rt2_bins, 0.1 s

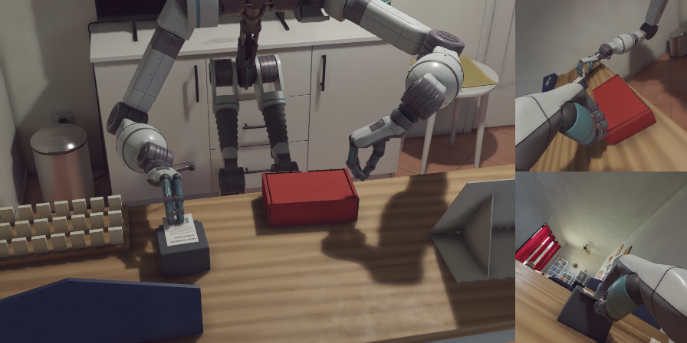R 836 -347 862, 82 6 -57, 57 2 82, 3, tips 21 45 153, 30 68 155, 6 69 155. L 806 154 923, 1 -6 -100, 6 100 -5, 0, tips 21 -52 152, 31 -66 155, 6 -63 154. Base. Camera 2258 -397 1902, -83 15 -54, 18 98 0

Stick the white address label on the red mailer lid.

0 128 128 128 128 128 128 255 128 129 127 128 127 128 128 128 128 128 128 128 128 128 128 255 128 128 128 128 128 128 128 128 128 128 128 128
